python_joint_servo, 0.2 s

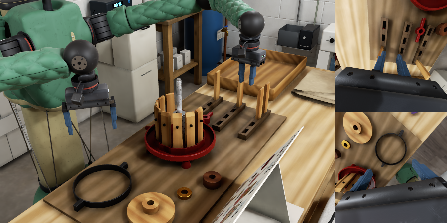R joints 107 55 -92 102 -78 99 -96, 768 -325 1095, 0 0 -100, -59 -81 0, 110. L joints 111 40 -105 82 105 -90 -48, 899 268 1065, 0 0 -100, -100 -3 0, 30. Torso joints 573. Camera 1528 -812 1629, -60 63 -49, 73 68 -3
right.servo_j([1.863, 0.958, -1.599, 1.777, -1.370, 1.732, -1.676])
right.gripper.move(0.110)
left.servo_j([1.930, 0.700, -1.836, 1.436, 1.841, -1.577, -0.844])
left.gripper.move(0.030)
torso.move(0.573)

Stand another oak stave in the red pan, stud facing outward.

right.servo_j([1.864, 0.958, -1.599, 1.776, -1.369, 1.734, -1.676])
left.servo_j([1.922, 0.703, -1.855, 1.350, 1.829, -1.573, -0.865])
torso.move(0.571)
